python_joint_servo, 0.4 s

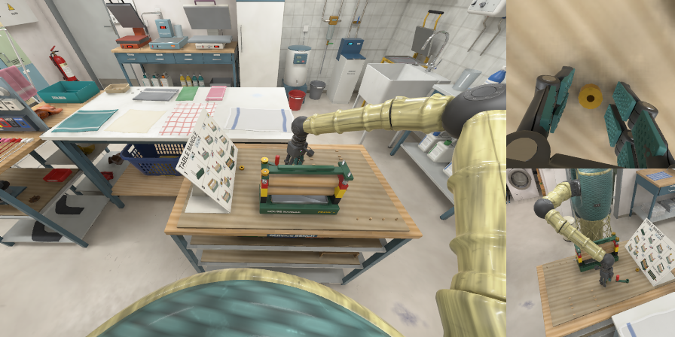R joints 107 22 51 87 -70 -60 15, 824 -73 34, 0 -1 -100, -63 78 0, 49. Torso joints 664. Base. Camera 130 14 685, 69 12 -71, 18 -98 0
arm.servo_j([1.859, 0.384, 0.884, 1.515, -1.228, -1.040, 0.265])
arm.gripper.move(0.049)
torso.move(0.664)
base.move(0.000, 0.000, 0.000)

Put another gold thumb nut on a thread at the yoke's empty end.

arm.servo_j([1.858, 0.383, 0.882, 1.516, -1.230, -1.036, 0.267])
arm.gripper.move(0.018)
